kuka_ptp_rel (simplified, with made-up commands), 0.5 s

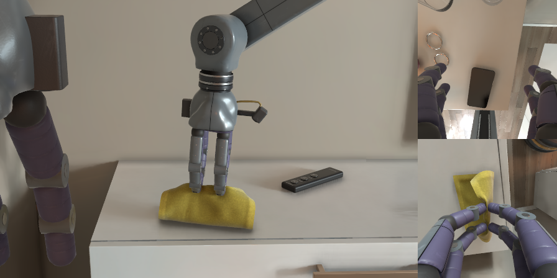R joints -2 120 -39 87 -50 55 74, 464 -667 90, 5 -1 -100, 16 99 0, 0, tips 22 -10 176, 22 9 177, -22 10 176, -22 -10 177. L joints 102 24 -89 77 -81 98 -36, 617 -13 276, 0 0 -100, 0 -100 0, 151, tips 22 88 176, 22 -88 176, -22 -88 176, -22 88 176. Torso joints 560. Camera 513 212 444, -5 -95 -29, -100 5 1

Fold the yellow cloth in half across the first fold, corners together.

R: PTP_REL {A1 -3.61, A2 -5.20, A3 0.92, A4 -8.53, A5 0.21, A6 1.33, A7 -3.60}
L: PTP_REL {A1 0.00, A2 0.06, A3 0.01, A4 0.08, A5 0.01, A6 -0.01, A7 0.01}
